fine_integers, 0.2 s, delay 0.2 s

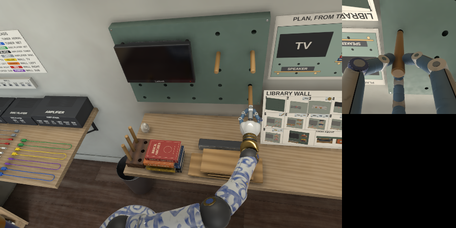R 675 -428 300, 100 -1 4, -1 87 49, 14, tips 0 -16 146, 13 7 145, -13 7 146. Base. Camera -135 -381 1186, 63 27 -73, 20 -96 -18
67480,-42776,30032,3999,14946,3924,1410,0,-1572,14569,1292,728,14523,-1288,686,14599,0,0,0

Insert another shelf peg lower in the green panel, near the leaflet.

68420,-42750,30030,3995,14937,3929,0,-100,-203,13850,-41,-145,13718,338,-470,13498,3,0,0
